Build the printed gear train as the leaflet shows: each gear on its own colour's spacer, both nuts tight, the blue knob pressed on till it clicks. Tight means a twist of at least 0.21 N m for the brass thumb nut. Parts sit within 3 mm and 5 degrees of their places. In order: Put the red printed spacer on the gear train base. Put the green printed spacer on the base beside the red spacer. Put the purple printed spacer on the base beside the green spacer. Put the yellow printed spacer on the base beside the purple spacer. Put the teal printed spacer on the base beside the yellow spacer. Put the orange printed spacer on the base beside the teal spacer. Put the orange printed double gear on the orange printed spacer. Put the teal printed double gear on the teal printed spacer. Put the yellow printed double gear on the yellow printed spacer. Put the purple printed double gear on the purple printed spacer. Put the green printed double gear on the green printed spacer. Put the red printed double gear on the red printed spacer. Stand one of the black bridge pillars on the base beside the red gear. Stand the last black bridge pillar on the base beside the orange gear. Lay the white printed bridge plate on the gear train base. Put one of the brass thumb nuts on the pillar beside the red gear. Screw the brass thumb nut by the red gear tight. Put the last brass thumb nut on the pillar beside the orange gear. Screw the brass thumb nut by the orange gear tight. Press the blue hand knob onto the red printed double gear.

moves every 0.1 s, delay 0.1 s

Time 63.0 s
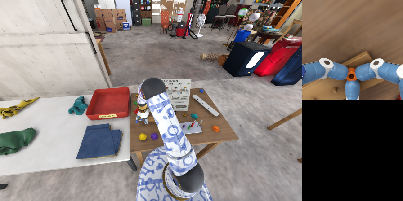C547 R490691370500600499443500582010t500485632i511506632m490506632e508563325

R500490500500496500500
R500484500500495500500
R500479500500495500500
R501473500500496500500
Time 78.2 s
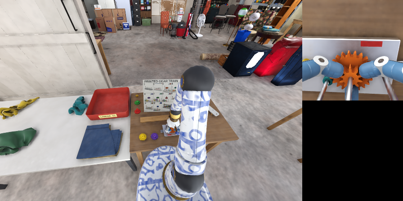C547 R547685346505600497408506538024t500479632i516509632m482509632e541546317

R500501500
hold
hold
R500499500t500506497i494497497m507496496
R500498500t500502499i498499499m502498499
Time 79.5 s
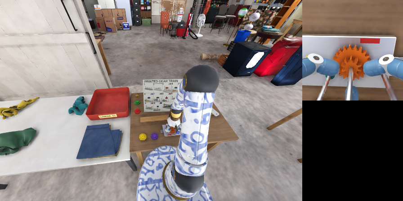C547 R547678346504600498408505538038t500472632i523513632m476513632e542542310

R506467503
R512468508
R525477516500500501500
R537488523e512504508
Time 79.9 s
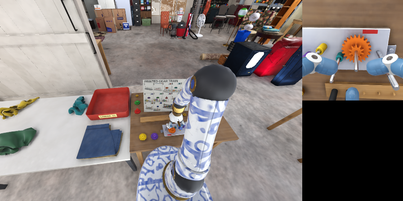C547 R550666347504600499408504538041t500471632i524514632m475514632e544537301

R546496529
R550499532500500500500
R551500532
R552501532501501500500
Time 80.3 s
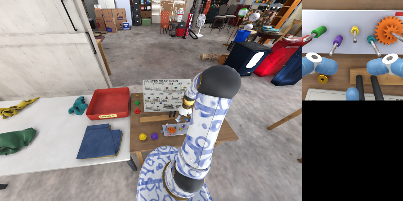C547 R567663359502600498408502538041t500471632i524514632m475514632e551541307

R551505532
R550510531501500500500
R545521529
R540532526501500500500
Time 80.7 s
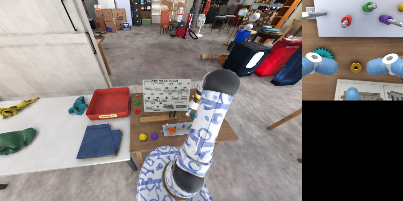C547 R589665372501600498408501539041t500471632i524514632m475514632e562550317

R530537520
R522536513
R513528508502500500500
R508520506
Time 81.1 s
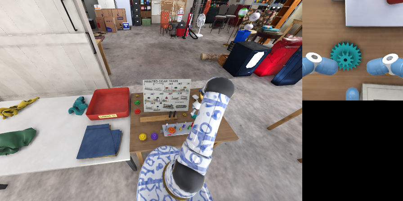C547 R602679381500600498408501539041t500471632i524514632m475514632e572565327

R503510503
hold
R500500500
R500500500
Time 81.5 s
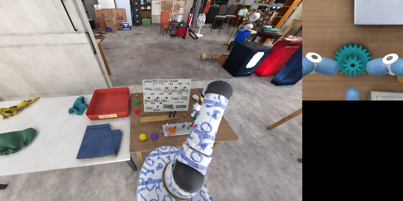C547 R604685383500600499408500539041t500471632i524514632m475514632e575569329

hold
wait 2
R499500500
hold
hold
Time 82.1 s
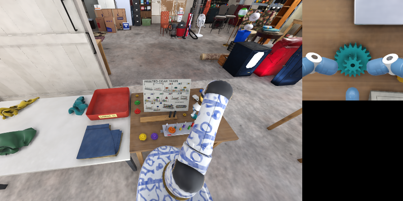C547 R604685383500600500408500539041t500471632i524514632m475514632e574569329

hold
R500508500
R499516499
R499517499
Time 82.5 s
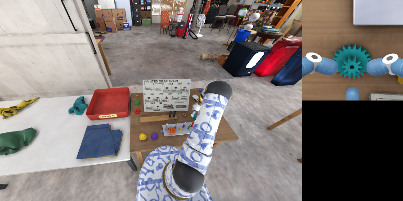C547 R604687383500600500408500539041t500471632i524514632m475514632e575569330

R500512499
R500507500
hold
hold
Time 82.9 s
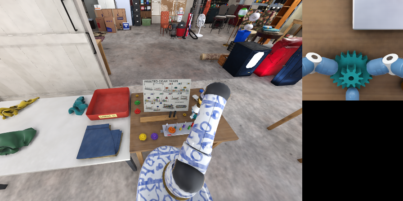C547 R604692383500600500408500539041t500471632i524514632m475514632e576572332

hold
Rt500504500i498499500m502499500
Rt500506500i496498500m504498500
Ri496498500
Rt500503500i496498500m504498500
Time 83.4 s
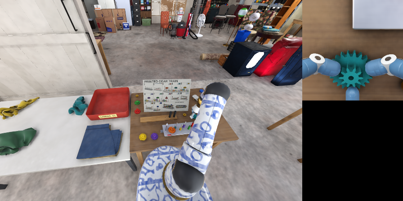C547 R604692383500600500408500539034t500476632i522513632m478513632e576572332

Rt500502500i496497500m504498500
Rt500502500i496497500m504498500
Rt500503500i496498500m504498500
Rt500499500i499500500m501500500
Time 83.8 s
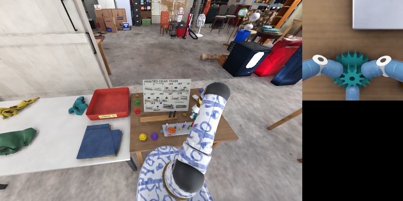C547 R604692383500600500408500539027t500478632i518510633m482511633e576572332

Rt500502498i495498497m504498497
Rt500505497i491495494m508495494
Rt500507496i490494493m510494493
hold
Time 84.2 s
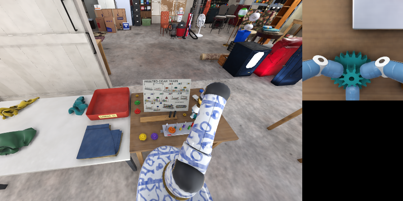C547 R604692383500600500408500539024t500478632i516510632m483510632e576572332

hold
R500495500500506500500
R500489500500512500500
R500483500500515500500
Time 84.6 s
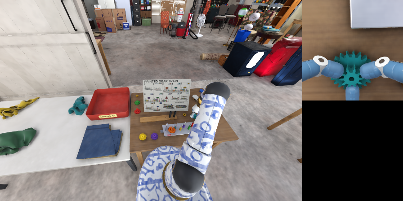C547 R604690383500600500410500544024t500479631i516510632m483510632e575572331

R499478500500515501500
R500472499500514501500
R499467499500514500500
R495462497499514500500e483479491
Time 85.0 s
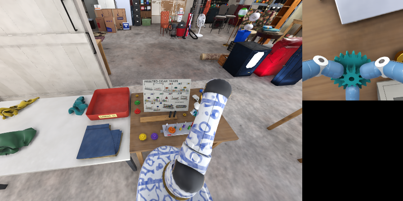C547 R604680382499600500422499562024t500479631i516510632m483510632e572567329

R488459493499514500500
R476463485499514500500
R463471477500514501500
R452483471500514501500
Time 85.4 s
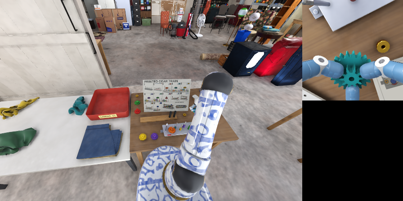C547 R597664378500600500437500577024t500479631i516510632m483510632e564556323

R445493466499515501500
R442500464499514501500
R442502464499514501500i492494494
R448503468499514501500
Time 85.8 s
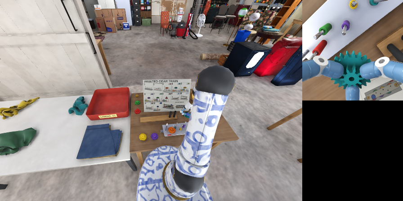C547 R574662363499600501455499589024t500479631i516510632m483510632e551543311

R456505473499514501500
R468506481499514501500
R478505487499513500500
R489502493499508500500
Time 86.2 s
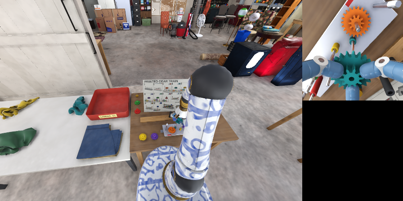C547 R557663353499600500475499597024t500479631i516509632m483510632e543538304

hold
R500500500500501501500
hold
hold
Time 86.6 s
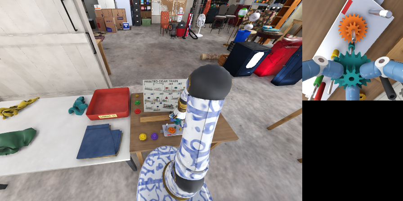C547 R555664352499600500480500598024t500479631i516509632m483510632e541538303

R500500500
R500502500500502499500i492493495m508494495
R500505500501504499500
R500506500501506499500
R501505500501504499500
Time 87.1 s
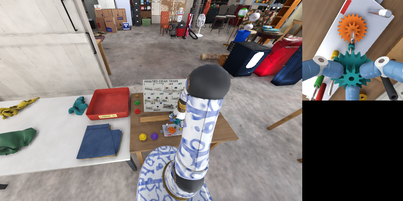C547 R555665352500600501483499599024t500478631i516509632m483510632e541538303

R500505500
R500506500
R500506500
R500505499
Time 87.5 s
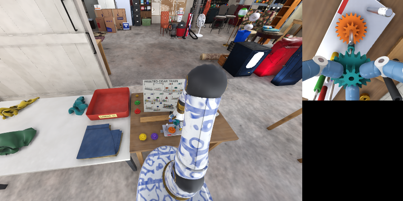C547 R555667352501600502486499599024t500478631i516509632m483509632e541539305

hold
R500500500
hold
hold
R500507500
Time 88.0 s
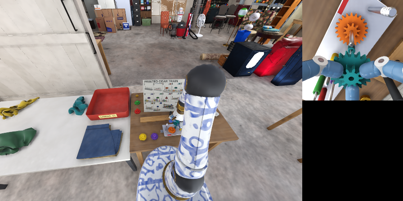C547 R555669352501600501486499599024t500478631i516509632m483509632e541540306

R500515500m508493494
R500522500
R500524500
R500522500
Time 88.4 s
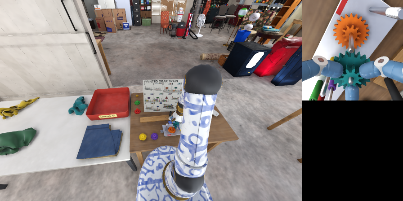C547 R555674352501600501486499599024t500478631i516509632m483509632e541542311

R500518500
R500513499
R500509500
R500504500
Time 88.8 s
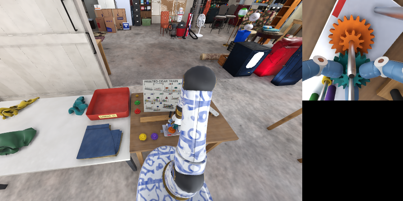C547 R555683352501600501486499599024t500478631i516509632m483509632e543547317

hold
hold
hold
Rt500504498i496497497m504497497
R500499500t500501500i499500500m501500500
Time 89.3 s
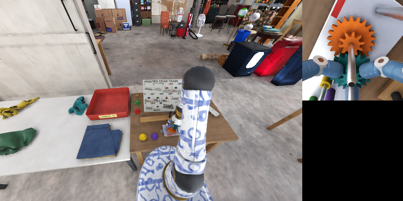C547 R555684352501600501486499599024t500478631i516509632m483509632e543547318

R500498500t500499500i501500500m499500500
R500497500t500498500i502501500m498501500
R500494500500495500500t500498500m498501500
R500491500500490500500t500497500i502501500m497501500
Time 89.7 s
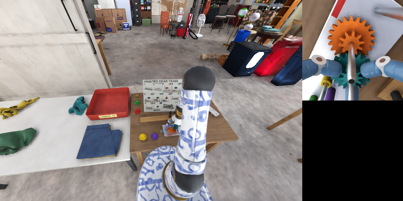C547 R555683352501600501485499599028t500476632i518510632m481510632e543547318

R501485500500488500500t500495500i506504500m495503500
R500480500499487500500t500497500i506504500m495503500
R500474500499487500500m497503500
R499470500500487500500t500500501
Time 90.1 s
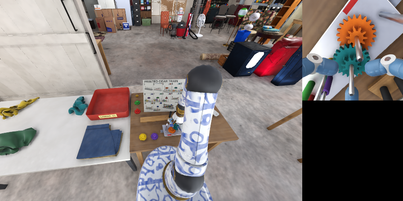C547 R555676352500600501467499595038t500472632i523513632m476513632e544544313

R494466498500488500500
R486466496499488500500
R471475492499488500500
R456487489499487500500
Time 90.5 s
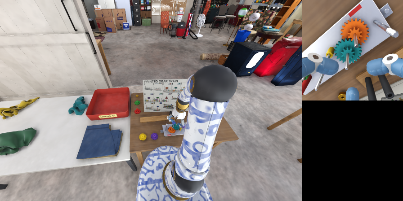C547 R551662351500600501451499587040t500472633i524514632m476514632e542537301

R445496486499487500500
R440499484499487500500
R439500483499488501500
R439501483500488501500
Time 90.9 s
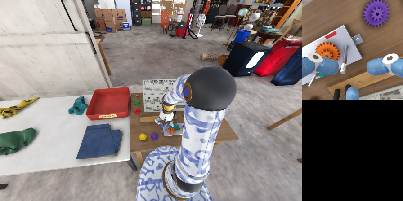C547 R528660344501600500435500576040t500472633i524514632m476514632e537534293

R439506483500487501500
R441514483499487501500
R447527486499488501500
R456538489499488501500
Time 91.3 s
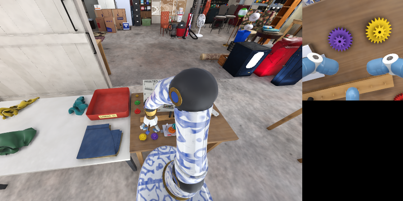C547 R504664337501600500422501563040t500472633i524514632m476514632e529535294

R467543491499487501500
R478540494500487501500
R487531496500488501500
R492522497500489501500
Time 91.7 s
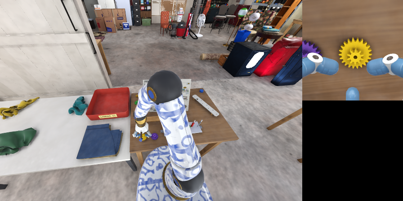C547 R491681334501600500412502547040t500472633i524514632m476514632e516544306

R496512499500493501500
R499504500500497501500
hold
hold
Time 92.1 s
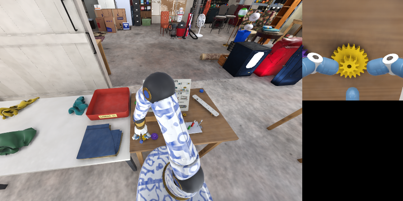C547 R489685333501600499408501539040t500472633i524514632m476514632e512548310

hold
hold
R501508500
R503516501
R502516501
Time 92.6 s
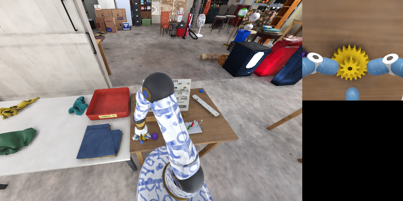C547 R490687333500600499408501539040t500472633i524514632m476514632e512549311

R501512500
R501506500501500500500
hold
R500500500
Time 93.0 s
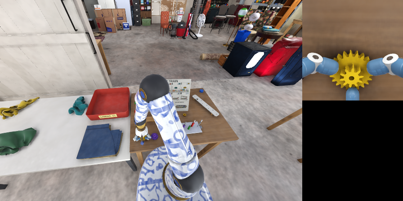C547 R490692334501600500408501539040t500472633i524514632m476514632e509552314

hold
Rt500504500i498499501m502499501
Rt500506500i496498501m504498501
Ri496498500m504498500
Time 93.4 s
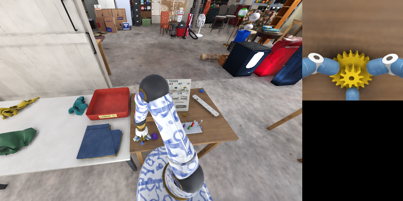C547 R490692334501600500408501539037t500474633i524514633m477513633e509552314

Rt500503500i495497500m505497500
Rt500503500i495497500m505497500
Ri496497500m505497500
Rt500498500i495497500m500500499
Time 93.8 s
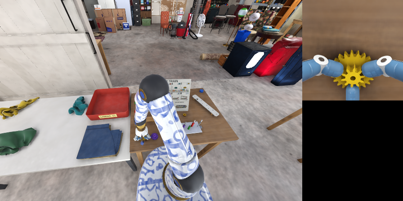C547 R490692334501600500408501539026t500479633i518511633m482511633e509552314

Rt500501498i496498497m504498497
Rt500505496i493496494m508495494
Rt500506496i495497495
Ri495497497m507495496
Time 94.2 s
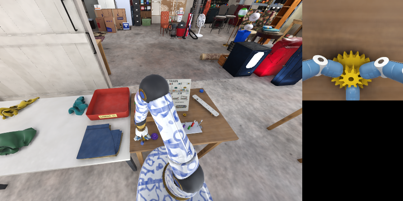C547 R490692334501600500408501539024t500478632i516509631m483510632e509552314

R500499500t500505498
R500495500
R500490500500501500500
R500484500
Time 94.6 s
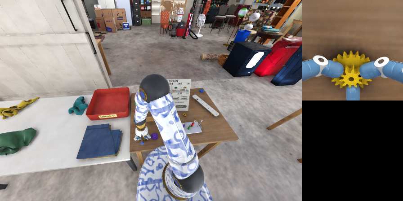C547 R490690334500600500408500539024t500478632i516509632m483510632e509552314

R501479500
R502473500500501500500
R503467500e517481478
R506462501499501500500t500506497i494496496m507493495e520480474
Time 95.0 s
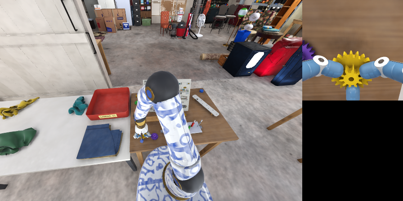C547 R490680334500600500409500541024t500478632i516509632m483510632e514546308

R511459502t500507497i493495496m508492495
R520457504500501500500i492495495m509492494
R530456506t500507496m509492493
R543462508499501499500
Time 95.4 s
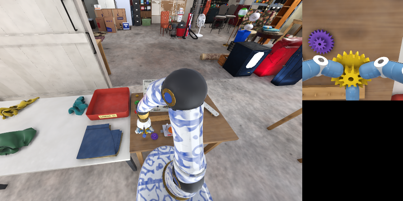C547 R497662335500600500409500542023t500478632i515509632m483510632e525537296

R554470510499501499500t500508496
R561482512
R565492513500501499500
R566500513
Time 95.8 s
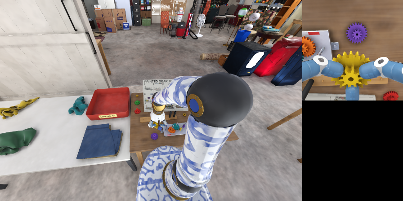C547 R519652339499600500410499543023t500478632i515509632m483510632e536532284

R567504512
R567510512500501498500
R564515512500502498500
R556520511
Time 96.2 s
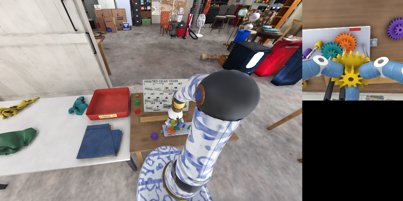C547 R547654345499600500410500544023t500478632i515509632m483510632e541532287

R545522508500501499500
R532519505i493495495m509491493
R521515503500501499500
R511509502
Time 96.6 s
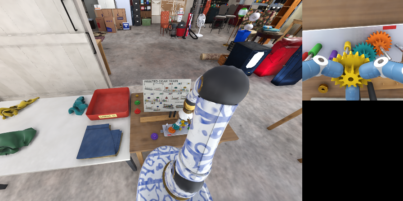C547 R563662348499600499411500545023t500478632i515509632m483510632e547536298

Rt500506497i495496497m508492494
Rt500505498i497497498m506493495
Rt500505497
R500500500501500499500t500506497
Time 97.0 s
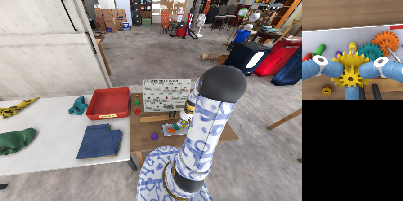C547 R565664348500600499411500546024t500478632i516509632m483510632e548537301

R499502499502499499500
R498504499503498499500
R498505500503498500500
R499505500503499500500
